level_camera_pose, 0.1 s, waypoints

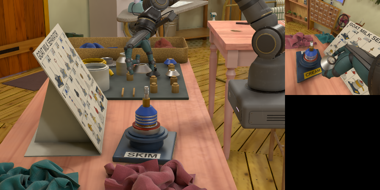R -5 338 1277, 22 91 -35, -85 0 -53, 36, tips 12 6 104, 13 72 105, 5 37 61. Base. Camera 1343, 0 31 95, 100 0 0
R499584569522591465415500447036t500500500i500500500m500500500 B500500500

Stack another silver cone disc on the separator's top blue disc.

R501580546520592465413500450033t500501500m500500501
